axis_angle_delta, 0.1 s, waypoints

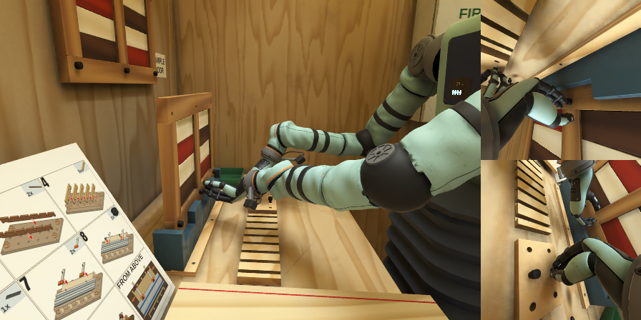R 482 -250 33, 10 -11 -99, 75 67 0, 5, tips 13 30 104, 18 46 105, 3 49 105. L 599 -119 105, 98 -10 19, -8 67 74, 20, tips 12 -23 105, 18 -56 105, 4 -56 105. Base. Camera 451 593 353, 9 -97 -24, -100 -9 -1

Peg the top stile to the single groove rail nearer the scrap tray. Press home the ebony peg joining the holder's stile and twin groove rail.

right position: 0.1 0.0 -0.1; rotation: -0.74 0.62 0.26 0.6; gripper: 0.0; thumb: 0.0 0.6 -0.2; index: -0.1 -0.2 -0.1; middle: 0.1 -0.4 -0.2
left position: -0.8 0.0 0.0; rotation: -0.17 -0.63 0.76 0.3; thumb: 0.0 0.1 0.0; index: 0.0 0.0 0.0; middle: 0.0 0.0 0.1
base: 0.1 0.0 0.0
